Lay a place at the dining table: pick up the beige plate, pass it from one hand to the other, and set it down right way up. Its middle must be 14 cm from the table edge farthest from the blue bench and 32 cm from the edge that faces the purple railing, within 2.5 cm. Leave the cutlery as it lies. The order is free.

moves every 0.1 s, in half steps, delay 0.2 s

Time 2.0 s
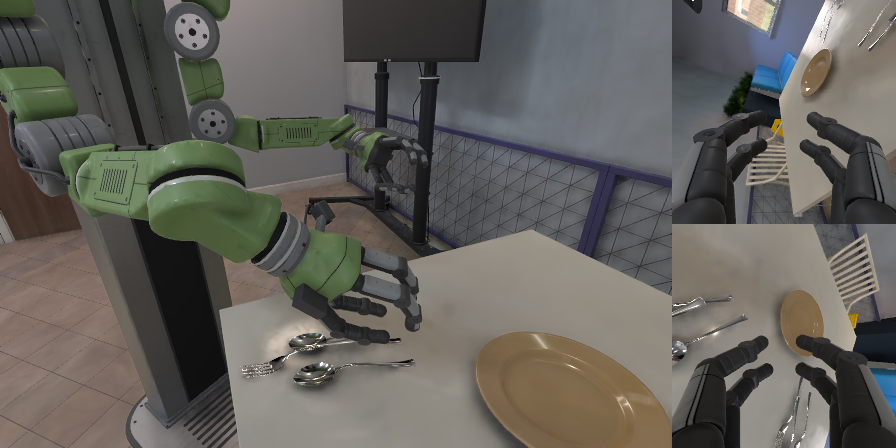C525 R517568333572568514569431476024t518476646i518517645m482517645r482483645e409526370 L537555426555516418466594495046t518532646i518470647m482470647r482529647e430530455

R539506499478496488500t500498502i500510503m500510503r500490503 L518490469490512464500
R537506499478496488500i500507502m500507502r500493502 L518490469488512465500
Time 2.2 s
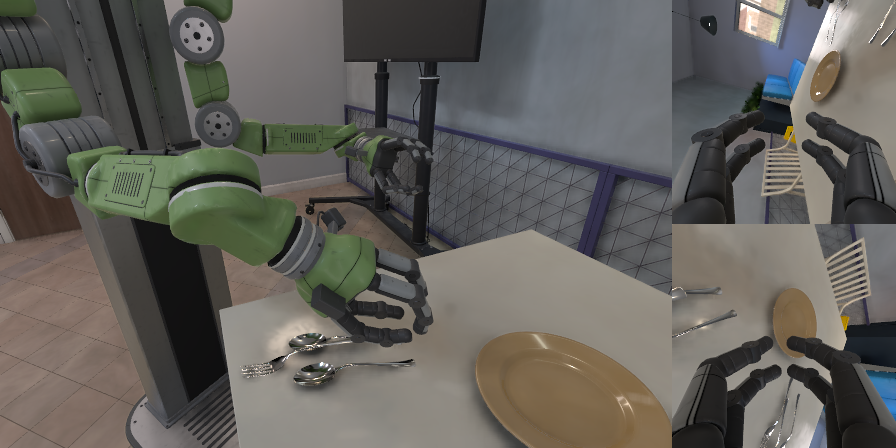C525 R521569333575565511566427483017t518481646i518514645m482514645r482486645e410526370 L539553422553505415479597493046t518532646i518470647m482470647r482530647e433531457

R535508500478496488500 L516490468486512465500
R529506499480496488500 L513490472487510469500
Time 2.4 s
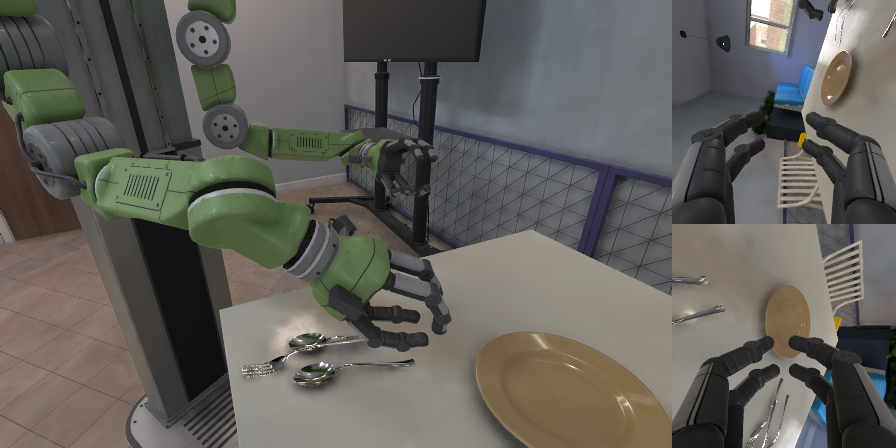C525 R525570332578562507563423490021t518480646i518517646m482517646r482483646e412527370 L541552419549495413491599490046t518531646i518470647m482470647r482530647e438533459

R522506500483498491500 L511492476490508476500
R512502500489498494500 L505494485495504485500
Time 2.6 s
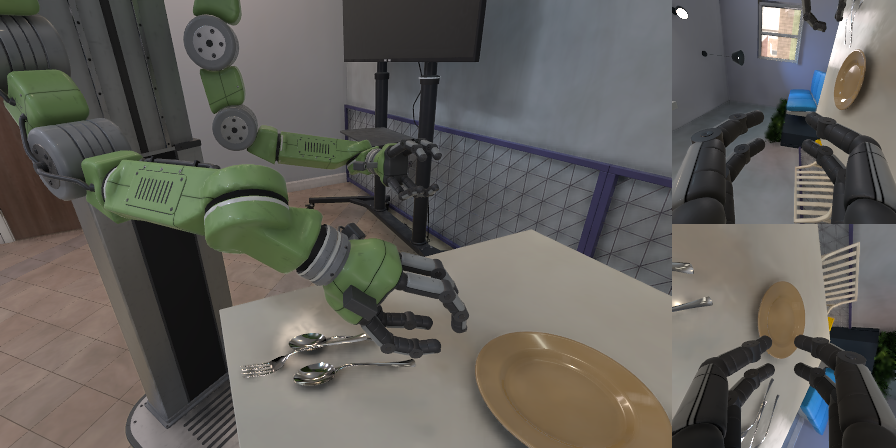C525 R530571332581559503559419498025t518479646i518520647m482520647r482480647e413527370 L543551415544484412504599484046t518531646i518470647m482470647r482530647e443534460

L499496494497502493500
R498498500498500498500
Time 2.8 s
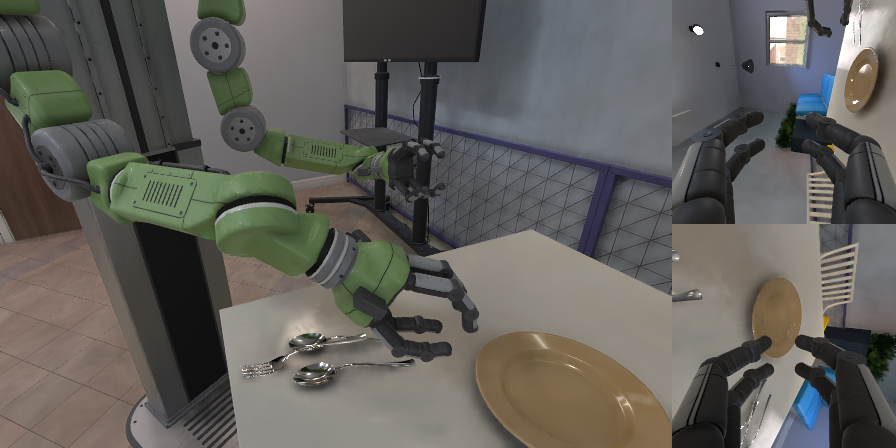C525 R531571332581558502558419501025t518479646i518521647m482521647r482479647e413528370 L544550414542481411508598482046t518531646i518470647m482470647r482530647e445534461

hold
R498498502
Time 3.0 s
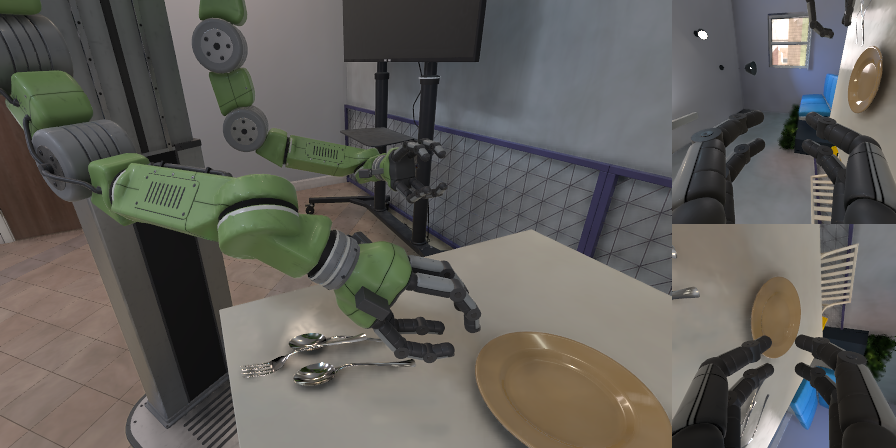C525 R531571332582558501557418501025t518479646i518521647m482521647r482479647e413528370 L543550413542480411508598482046t518531646i518470647m482470647r482530647e446534461

hold
hold
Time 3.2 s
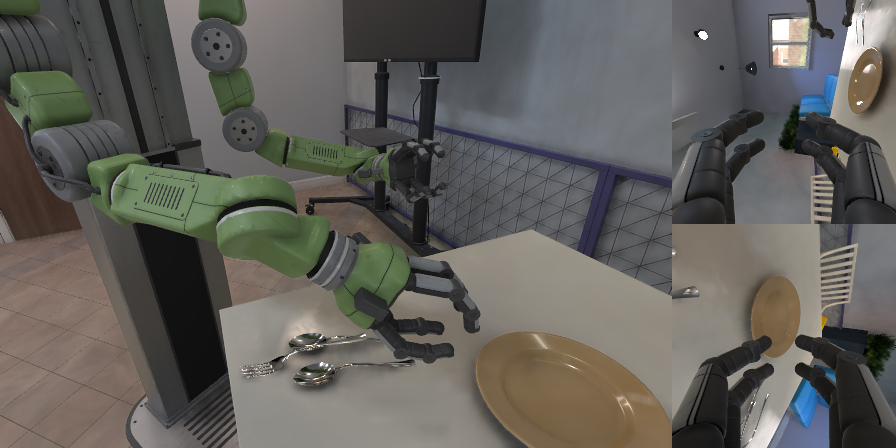C525 R531571332582557501557418501025t518479646i518521647m482521647r482479647e413528370 L543550414542480411508598482046t518531646i518470647m482470647r482530647e446534461

hold
hold
L496498501
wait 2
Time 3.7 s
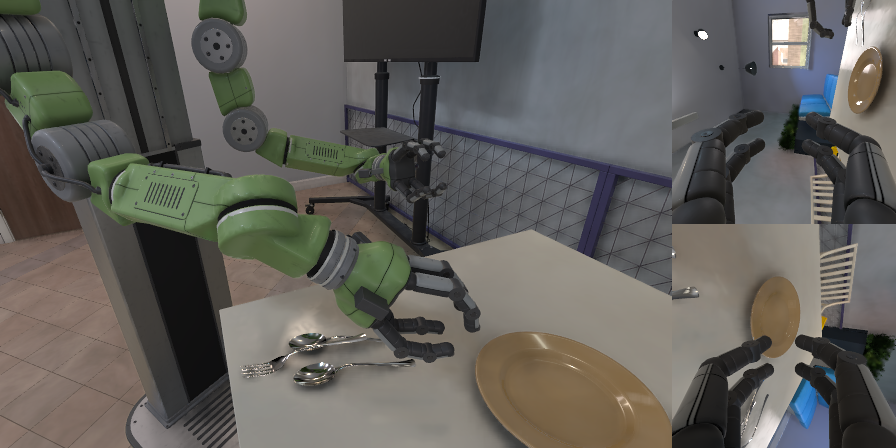C525 R531571332582557501557418501025t518479646i518521647m482521647r482479647e413528370 L543550414542480411508598482046t518531646i518470647m482470647r482530647e445534461

hold
R498502502 L498504500
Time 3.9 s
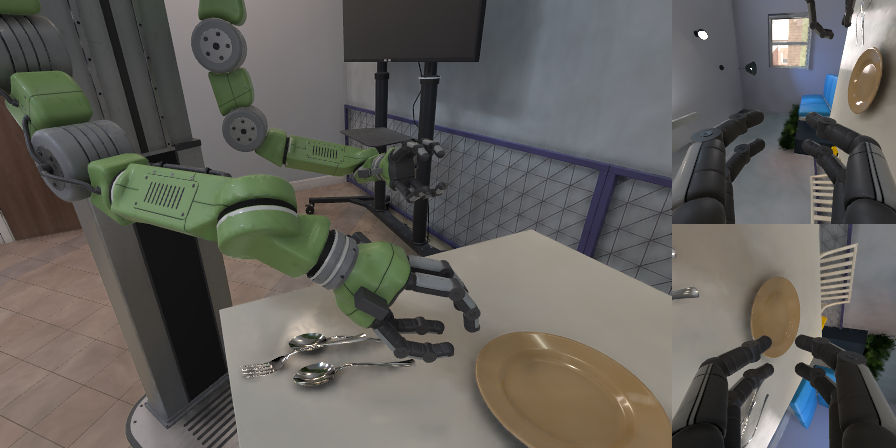C525 R531571332582557501557418501025t518479646i518521647m482521647r482479647e413528370 L543550414542480411508598482046t518531646i518470647m482470647r482530647e445534461

R498516502e500520500 L498518500e502518500
R498534502e500538500 L498534502e502536500
R498548500e502546498 L498546502e502548500
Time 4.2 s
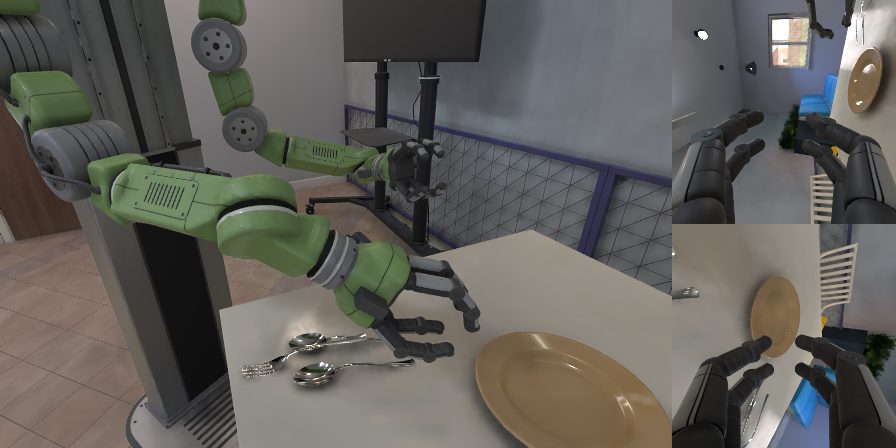C525 R531572332582557501557418501025t518479646i518521647m482521647r482479647e413529370 L543551413542480411508598482046t518531646i518470647m482470647r482530647e446535461

R498552500e502546498 L500552500e504546501
R498550500e502546498 L498550500e504546501
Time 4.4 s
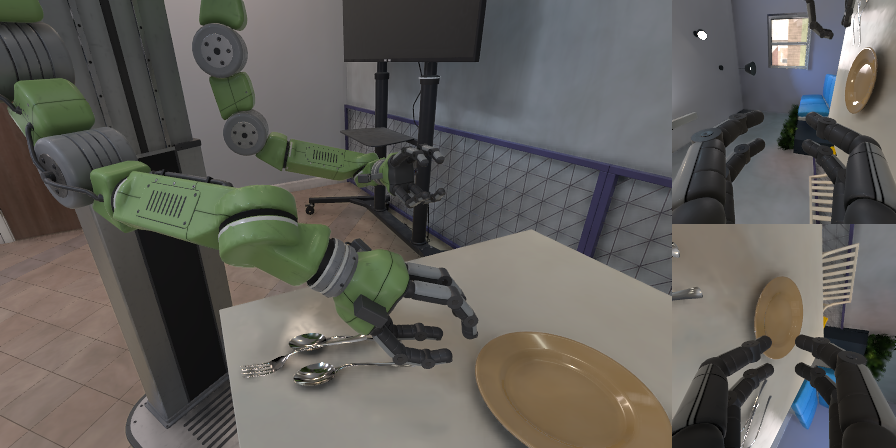C525 R531576332582557501557418501025t518479646i518521647m482521647r482479647e413534370 L543555414542480411508598482046t518531646i518470647m482470647r482530647e446540461

R498544500e502546498 L498544500e502546500
R498534500e500544500 L498534502e498544500
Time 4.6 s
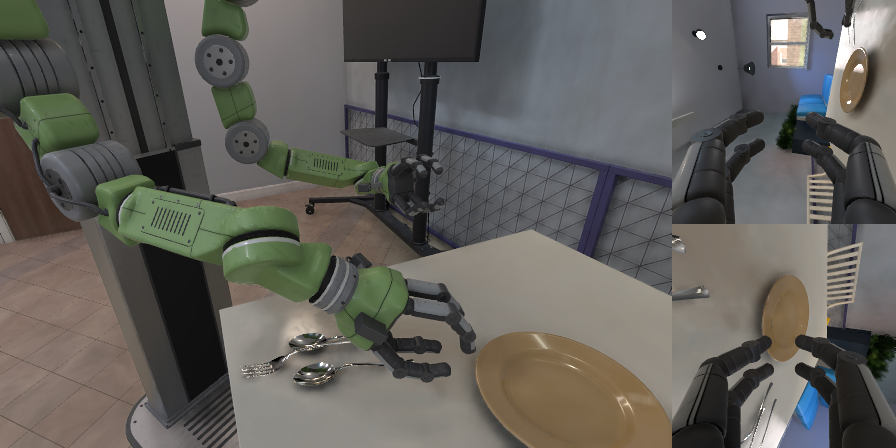C525 R531582332582557501557418501025t518479646i518521647m482521647r482479647e413539370 L543561414542480411508598482046t518531646i518470647m482470647r482530647e446545461

R498520502e500534500 L498520502e496534499
hold
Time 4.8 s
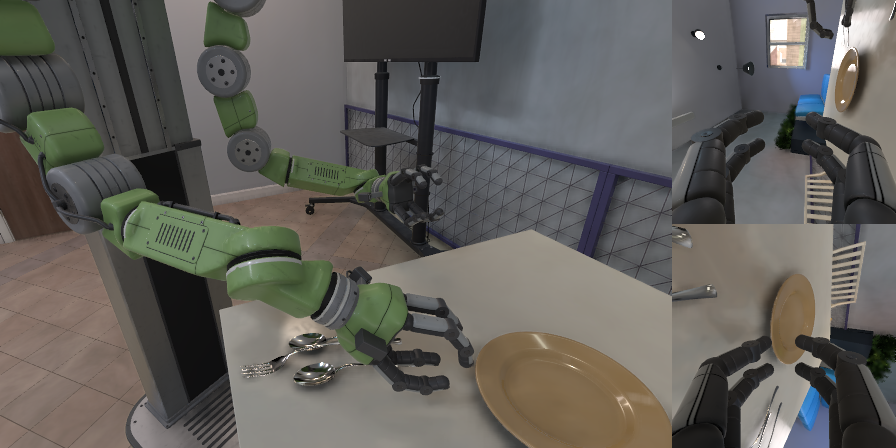C525 R531587332582557501557418501025t518479646i518521647m482521647r482479647e413543370 L543566413542480411508598482046t518531646i518470647m482470647r482530647e446550461

hold
hold
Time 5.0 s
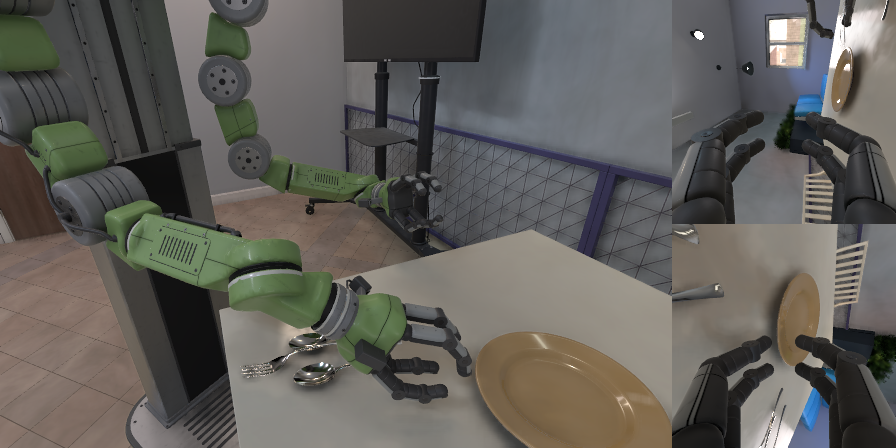C525 R531588332582557501557418501025t518479646i518521647m482521647r482479647e413546370 L543567414542480411508598482046t518531646i518470647m482470647r482530647e445552461

hold
R500504500
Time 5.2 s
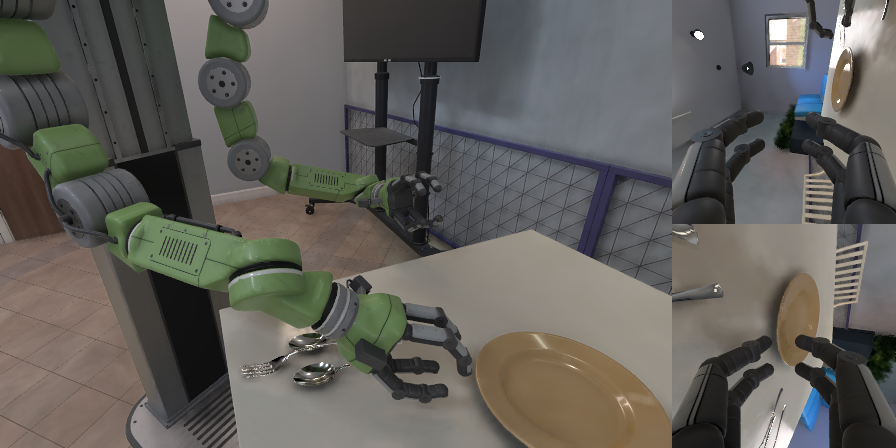C525 R531588332582557501557418501025t518479646i518521647m482521647r482479647e413545370 L543567414542480411508598482046t518531646i518470647m482470647r482530647e445552461

R510524500501500506500
R522546502500500512500
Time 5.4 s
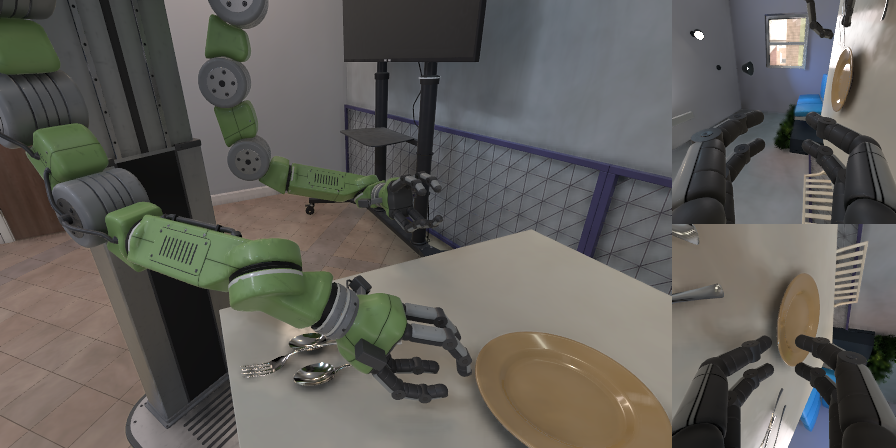C525 R531589332582558501558418501025t518479646i518521647m482521647r482479647e413545370 L543567414542480411508598482046t518531646i518470647m482470647r482530647e445552461

R536550503499500516500
R544542502499500518500
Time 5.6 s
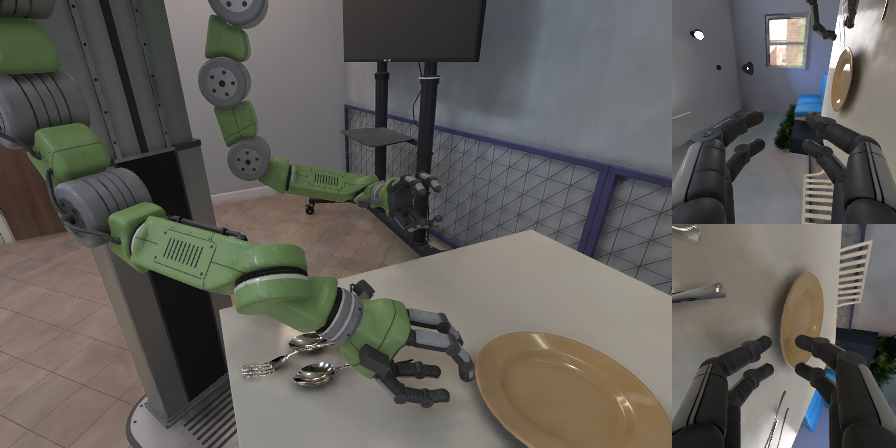C525 R534595332579562502562421501025t518479646i518521647m482521647r482479647e417545369 L543567414542480411508598482046t518531646i518470647m482470647r482530647e445552461

R549524501499500514500
R546510502500500512500
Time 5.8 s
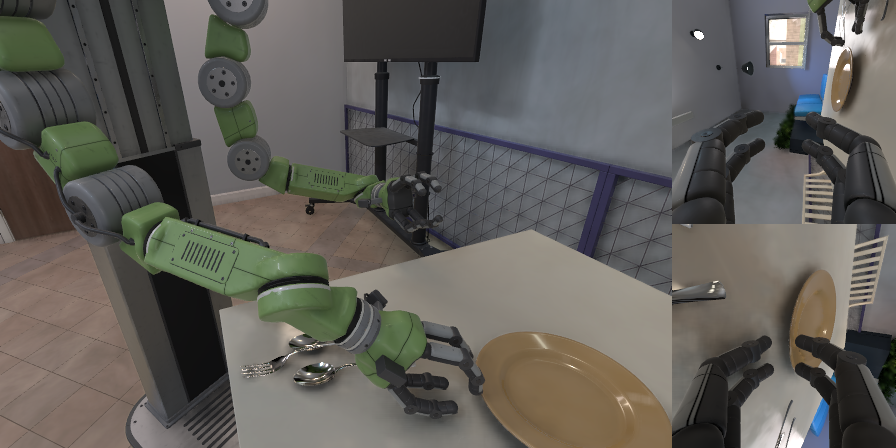C525 R539599332575566501566425502025t518479646i518521647m482521647r482480647e423542366 L543567414542480411508598482046t518531646i518470647m482470647r482530647e445552461

R544504504
R538502503r500497501
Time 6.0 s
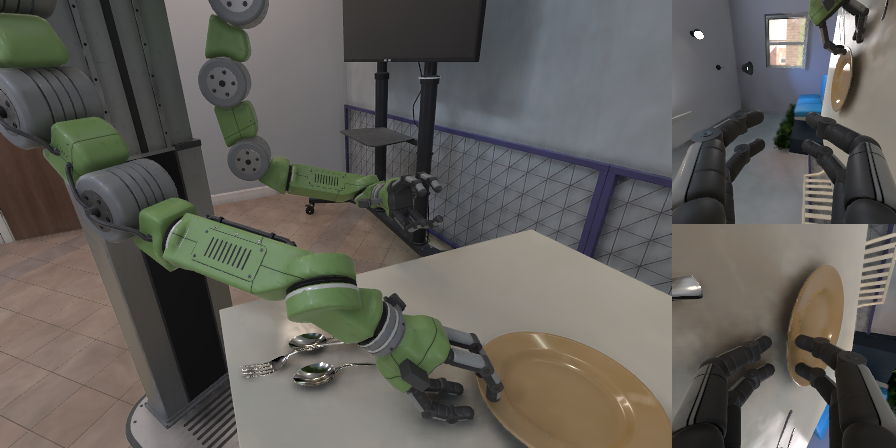C525 R544599332572569501569428502025t518479646i518521647m482521647r482481646e429539364 L543567414542480411508598482046t518531646i518470647m482470647r482530647e445552461

R526500501
R516500501r500496501
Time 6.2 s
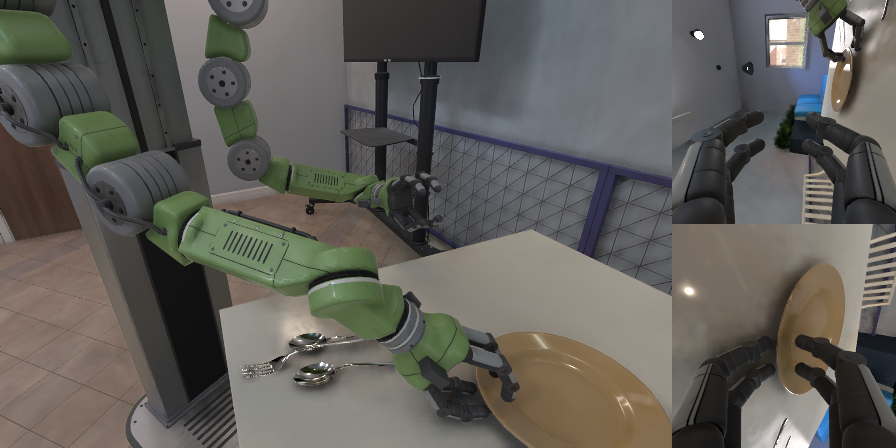C525 R548599333572570501570428502025t518479646i518521647m482521647r482481646e434537363 L543567414542480411508598482046t518531646i518470647m482470647r482530647e445552461

hold
hold
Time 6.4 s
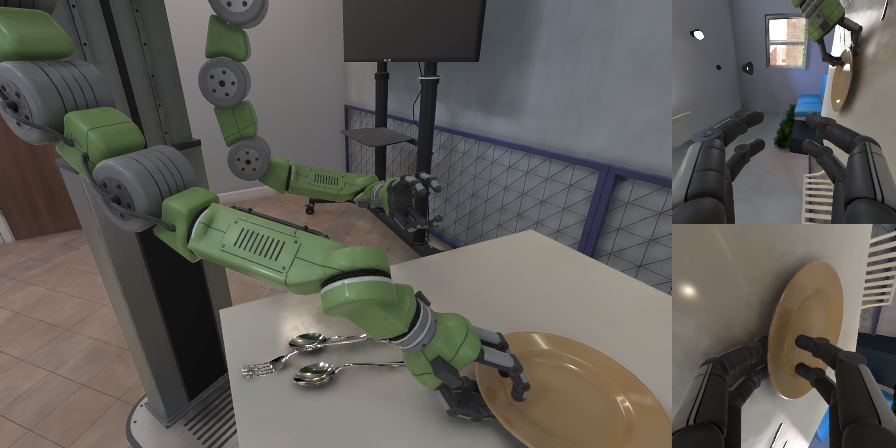C525 R550599333572570501570428502025t518479646i518521647m482521647r482481646e436536363 L543567414542480411508598482046t518531646i518470647m482470647r482530647e445552461

Rr500496500
hold
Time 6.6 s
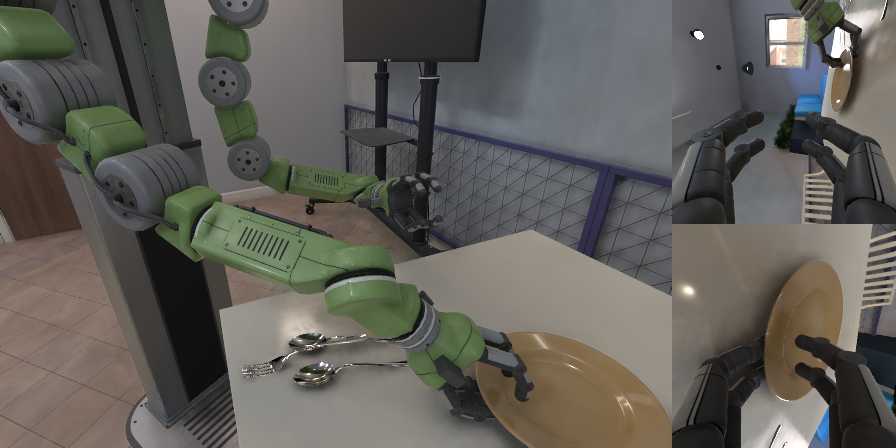C525 R550599333572570501570428502025t518479646i518521647m482521647r482481646e437535363 L543567414542480411508598482046t518531646i518470647m482470647r482530647e445552461

Rt500502500i500497500m500497500r500501500
R498502502t500505500i500495500m500495500r500498501
R496504501
Rt500505500i500495500m500495500
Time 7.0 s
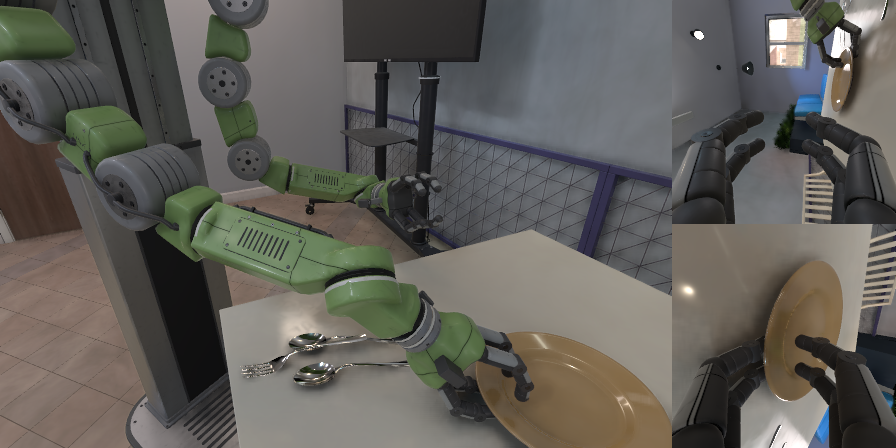C525 R550599333572570501570428502020t518482647i518518647m482518647r482482646e437535363 L543567414542480411508598482046t518531646i518470647m482470647r482530647e445552461

R496504501t500499500i500495500m500495500
R496504501i500495500m500495500
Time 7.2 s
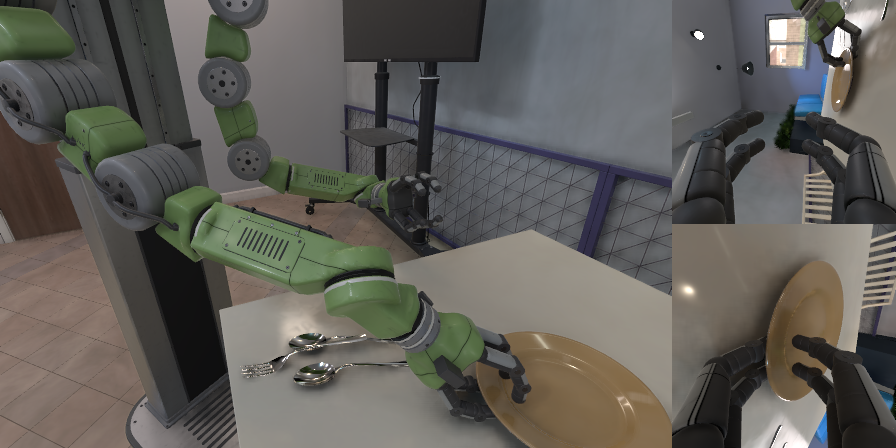C525 R549600333572570501570428502016t518484647i518515647m482515647r482483646e437535363 L543567414542480411508598482046t518531646i518470647m482470647r482530647e445552461

R496504501i500495500m500495500
R496504501i500495500m500495500
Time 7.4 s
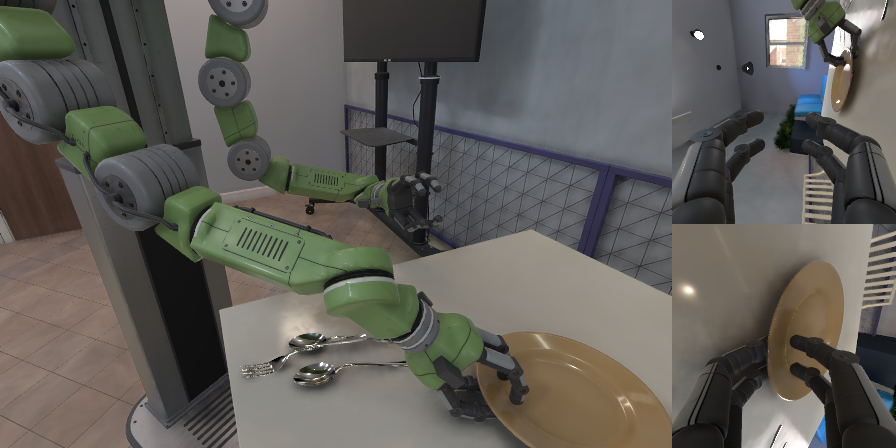C525 R549600333572570501570428502014t518482647i518512647m482512647r482483646e436536363 L543567414542480411508598482046t518531646i518470647m482470647r482530647e445552461

R496504501501500496500i500495500m500495500
R498496502503500484500i500495500m500495500
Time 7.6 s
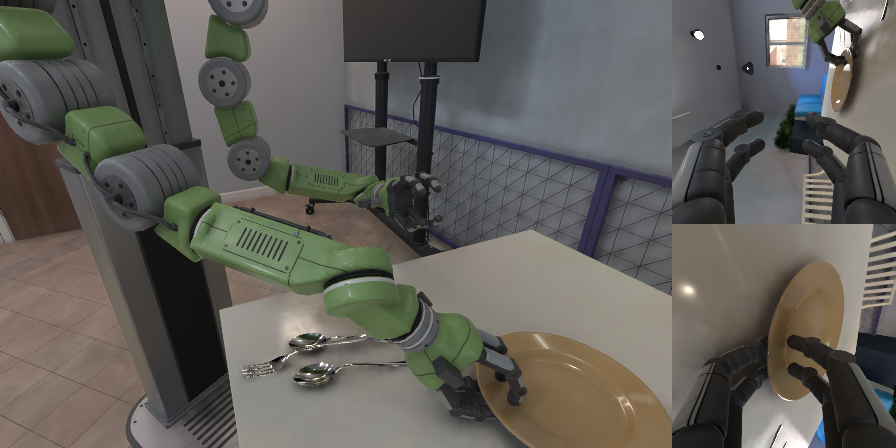C525 R549600333572570501570428502013t518482647i518510647m482510647r482483646e436536363 L543567414542480411508598482046t518531646i518470647m482470647r482530647e445552461

R500486502503500470500t500505498i500493497m500493497r500505498
R500480502501500460500t500516493i500480488m500480488r500522491
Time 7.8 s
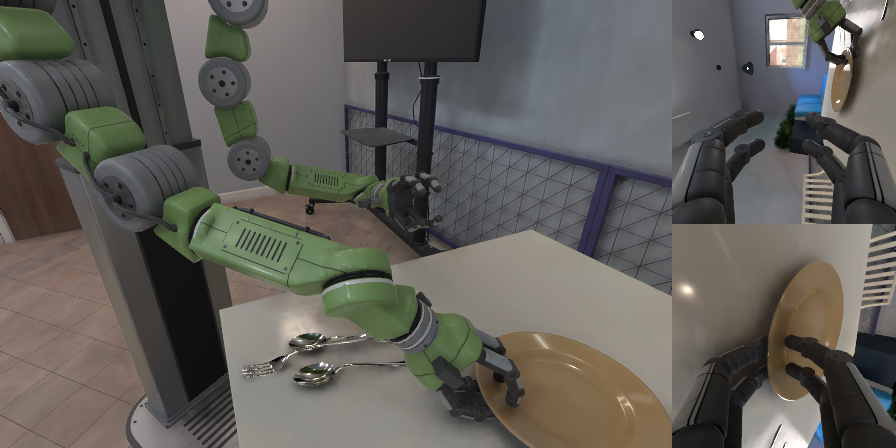C525 R549599333576565501565424501009t518481647i518507647m482507647r482481646e435537363 L543567414542480411508598482046t518531646i518470647m482470647r482530647e445552461

R498474500500500455500t500526488i500469478m500469478r500536481
R494470499502500458500t500525487i500469477m500469477r500535479
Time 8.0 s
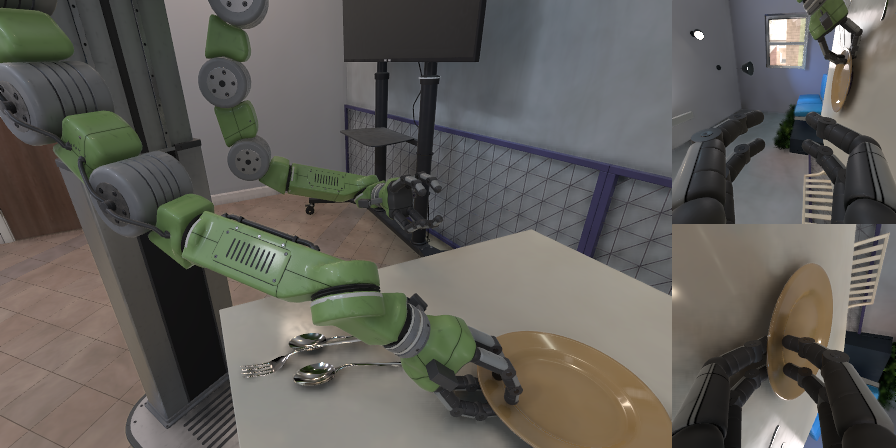C525 R550598333582557502557418501001t518486645i518502644m482502644r482486645e431540364 L543567414542480411508598482046t518531646i518470647m482470647r482530647e445552461

R494468499502500458500r500533480
R496464499500500457500t500521488
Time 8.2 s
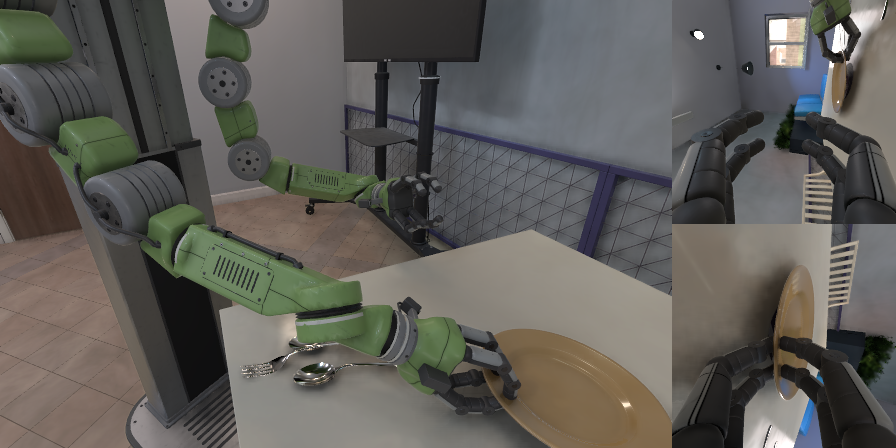C525 R550594333591541502541409501000t518489644i518502643m482501643r482489644e428543365 L543567414542480411508598482046t518531646i518470647m482470647r482530647e445552461

R496460499500500457500i500469477m500469477r500531482
R496448499501500460500t500520489i500468476m500468476
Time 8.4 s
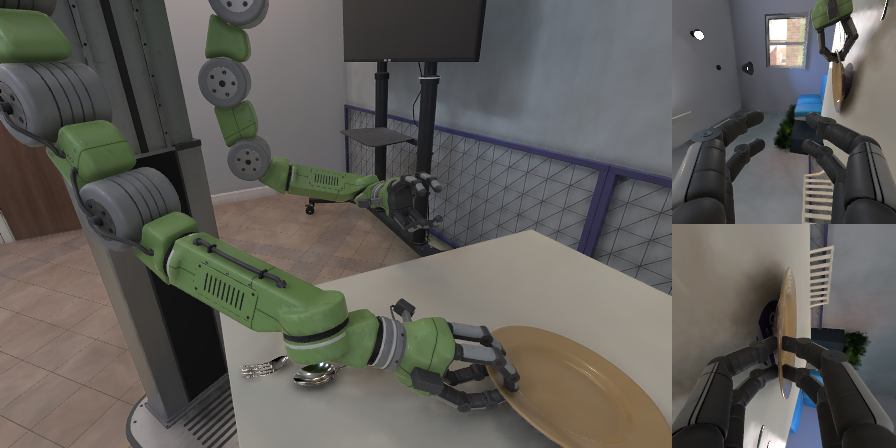C525 R550591333595531502531405501000t518489644i518502644m482502644r482489644e426545365 L543567414542480411508598482046t518531646i518470647m482470647r482530647e445552461

R498438502501500464500i500467474m500467474
R497432508500494465500
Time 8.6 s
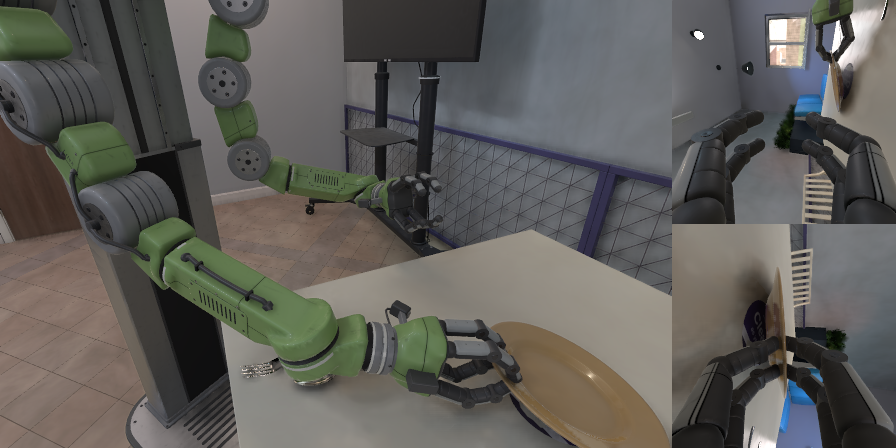C525 R550587333598518502518402500000t518490643i518503645m482503645r482489644e425546365 L543567414542480411508598482046t518531646i518470647m482470647r482530647e445552461

R491438519501488470500
R484440542503484472500t500518490i500466473m500466472
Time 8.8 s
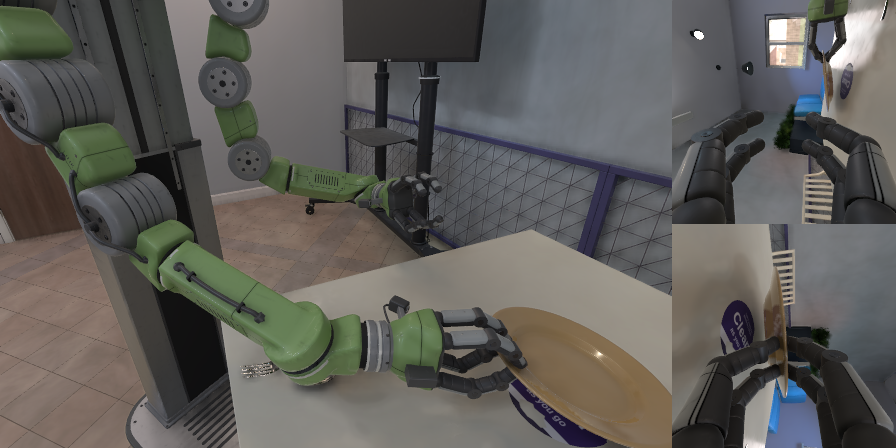C525 R550578334600504504504400500000t518490643i518503645m482503645r482489644e424546365 L543567414542480411508598482046t518531646i518470647m482470647r482530647e445552461

R478444567503480472500
R472454588502480476500
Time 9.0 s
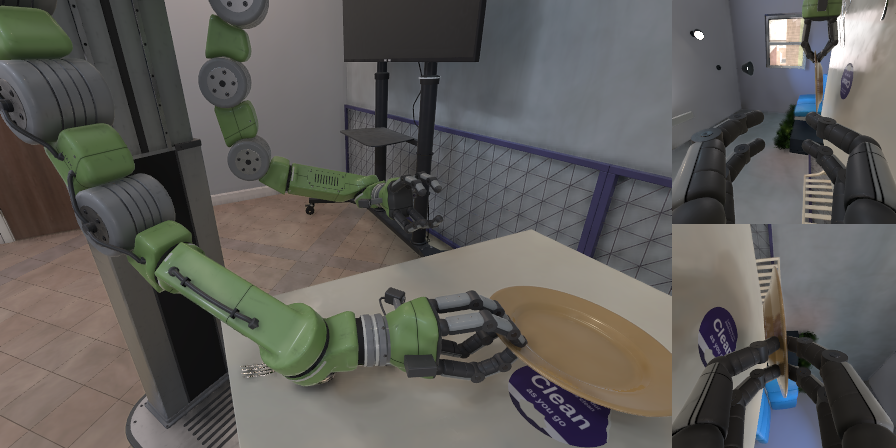C525 R548572339599495510495400499000t518490643i518503645m482503645r482489644e423547366 L543567414542480411508598482046t518531646i518470647m482470647r482530647e445552461

R470468600501482482500
R469480604502486488500
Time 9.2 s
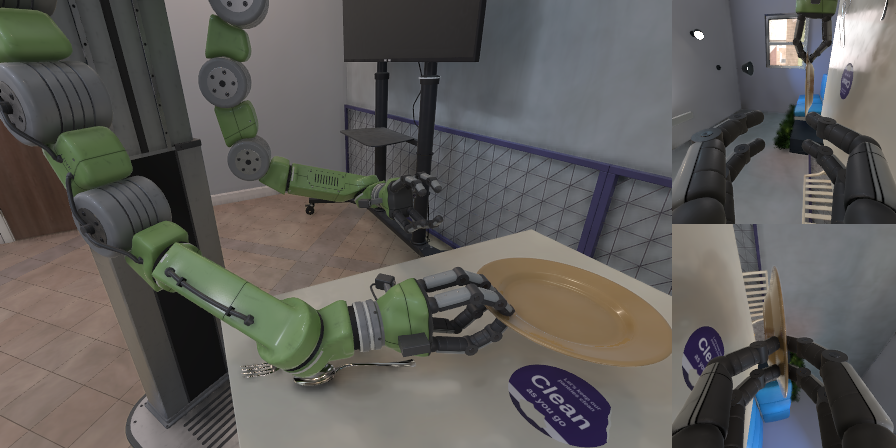C525 R545568348598488517488401498000t518490643i518503645m482503645r482489644e420549369 L543567414542480411508598482046t518531646i518470647m482470647r482530647e445552461

R470486600501488492500
R473492580501490496500t500518492m500465472r500530483
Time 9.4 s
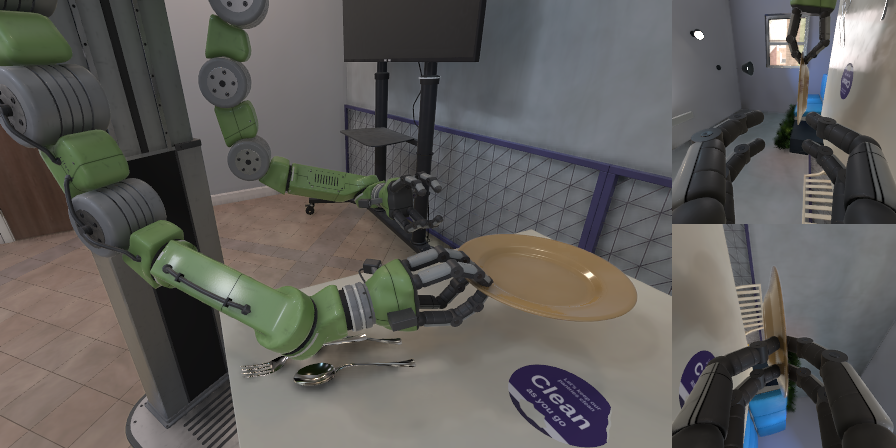C525 R543567357597486520486401497000t518490643i518503645m482503645r482489644e415550373 L543567414542480411508598482046t518531646i518470647m482470647r482530647e445552461

R480494555501492496500
R489496528
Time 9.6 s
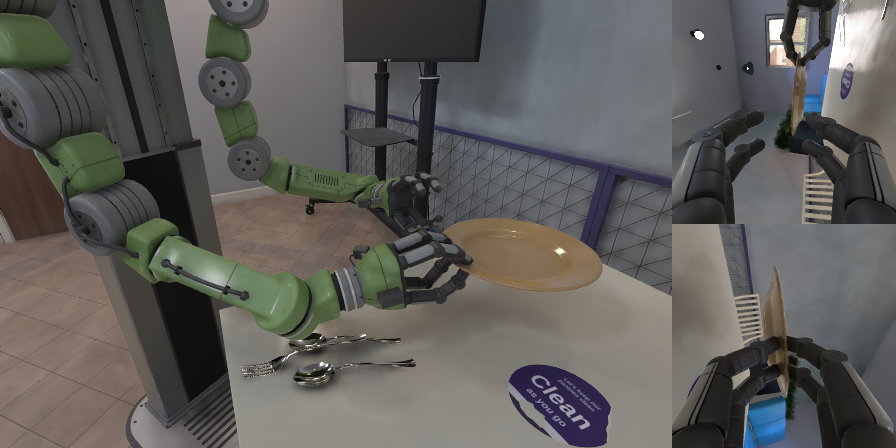C525 R540566366596485524486401497000t518490643i518503645m482503645r482489644e411552376 L543567414542480411508598482046t518531646i518470647m482470647r482530647e445552461

hold
Rt500518491i500465472m500465471
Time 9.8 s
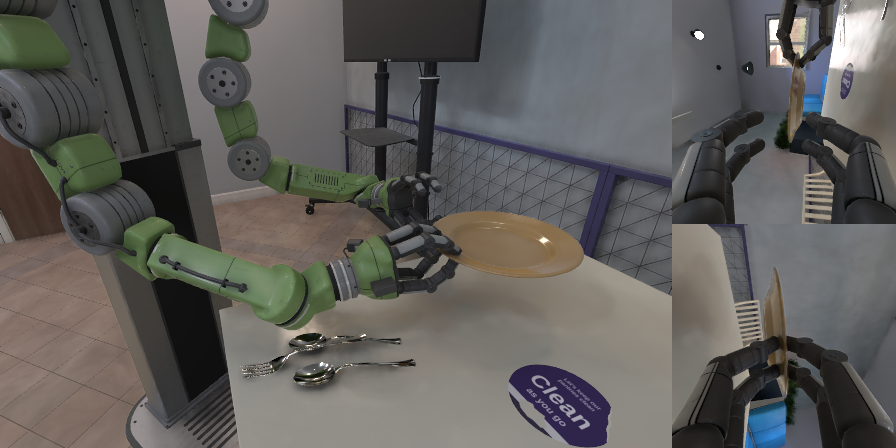C525 R539566370596485525485401496000t518490644i518503645m482503645r482489644e409552377 L543567414542480411508598482046t518531646i518470647m482470647r482530647e445552461

hold
hold
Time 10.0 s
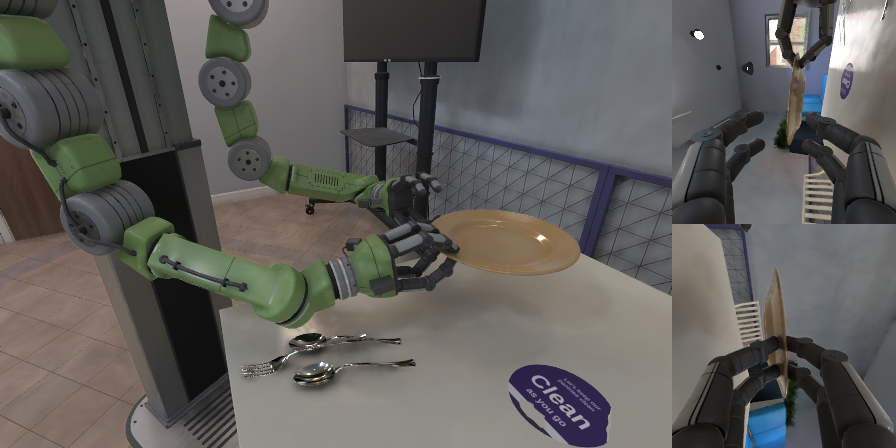C525 R539566370596485525485401496000t518489644i518503645m482503645r482489644e409552377 L543567414542480411508598482046t518531646i518470647m482470647r482530647e445552461

R498496500501500496500
L506498487500500498500t500496501i500506500m500506500r500494500
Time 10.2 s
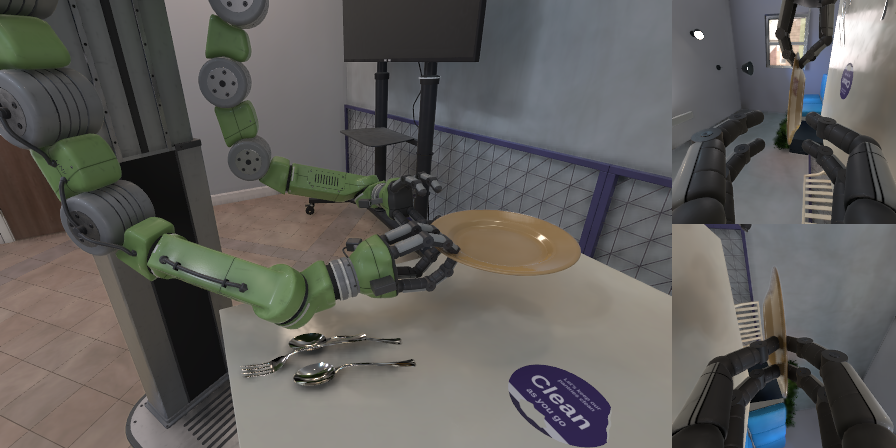C525 R539566370596485525485401496000t518489644i518503645m482503645r482489644e409552377 L543567414542480411508598482046t518531646i518470647m482470647r482530647e445552461

L525498464
L534498447t500495500
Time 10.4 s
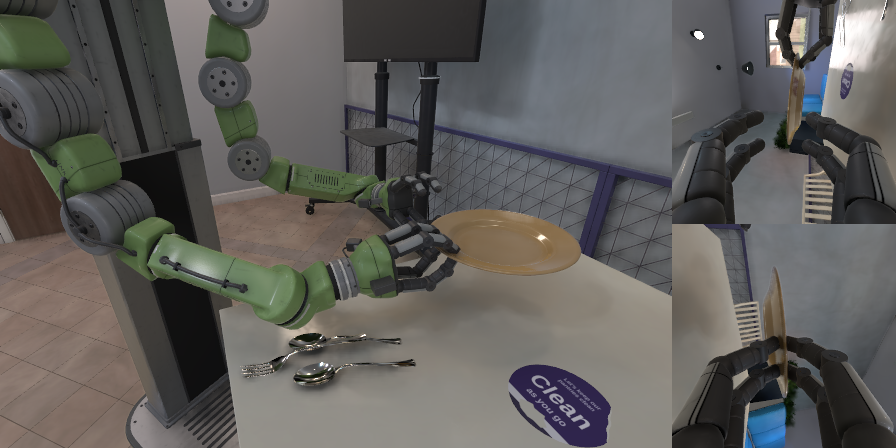C525 R539566370595484525485401496000t518489644i518503645m482503645r482489644e410552377 L544567413542480411508598482045t518531646i518470647m482470647r482530647e446552461

L530498445t500494500i500506500m500506500r500494500
L521498451t500494500i500506500m500506500r500494500
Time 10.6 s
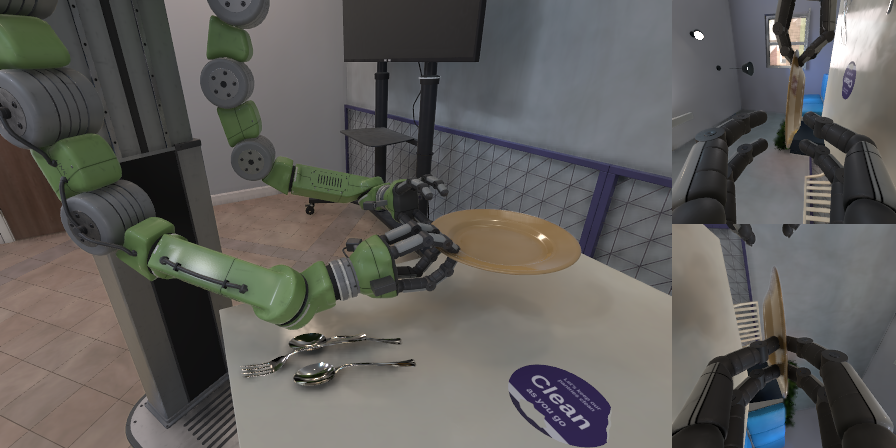C525 R539566370595484525485401496000t518489644i518503645m482503645r482489644e410552377 L548567407541480411509598482037t518528647i518475647m482475647r482525647e450552461

Rt500517492i500465471m500464470r500529484 L515498462t500494500i500506500m500506500r500494500
L508496477t500494500i500506500m500506500r500494500
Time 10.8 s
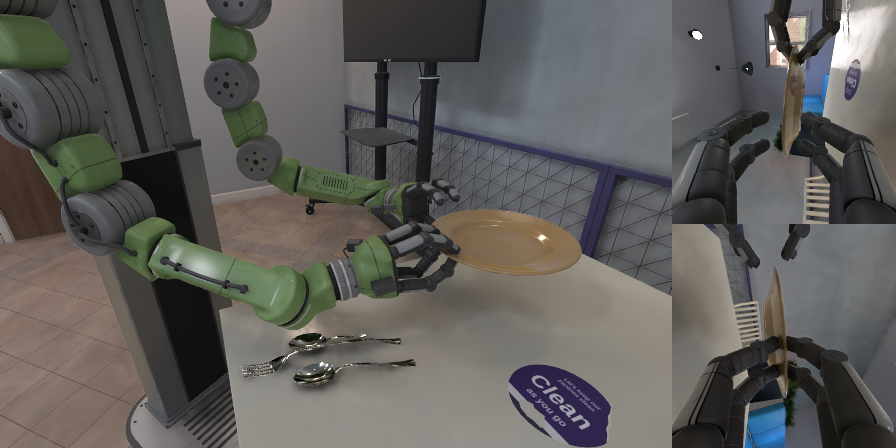C525 R539566370595484525485401496000t518489644i518503645m482503645r482489644e410552377 L551567401541480411509598482028t518523647i518479647m482479647r482521647e452552461

L502498490t500494500i500506500m500506500r500494500
Lt500494500i500506500m500506500r500494500
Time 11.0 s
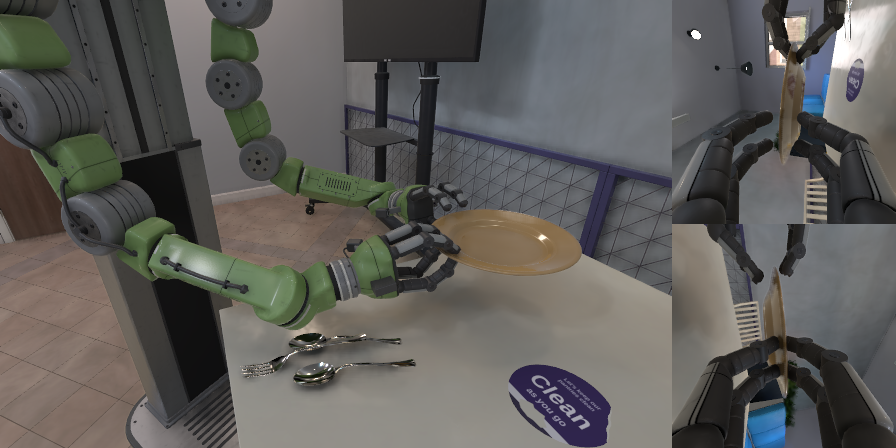C525 R539566370595484525485401496000t518489644i518503645m482503645r482489644e410552377 L552567399542480411509598482022t518519647i518482647m482482647r482518647e454552461

Lt500494500i500506500m500506500r500494500
Lt500494500i500506500m500506500r500494500
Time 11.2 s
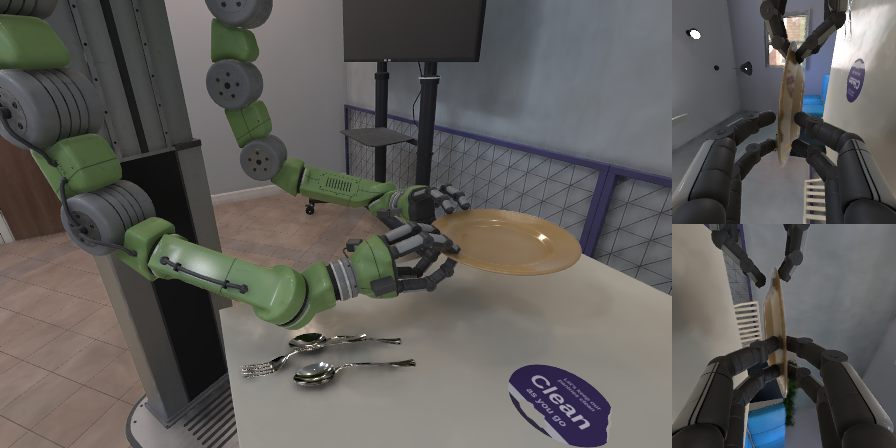C525 R539566370595484525485401496000t519489644i518503645m482503645r482489644e409552377 L552567399542480411509598482016t518516647i518484647m482484647r482515647e454552461

Lt500494500i500506500m500506500r500494500
Lt500494500i500506500m500506500r500494500
